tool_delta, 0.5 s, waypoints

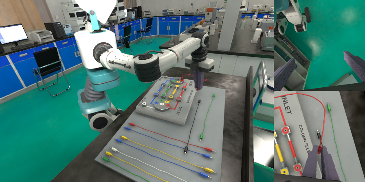R 298 421 685, 16 98 10, 60 -1 -80, 11. L -208 252 1318, 0 100 0, -41 0 91, 128. Base. Camera 558, -4 52 85, 100 8 0

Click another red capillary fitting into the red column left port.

R513438497472544568489 L500500500 B500500500
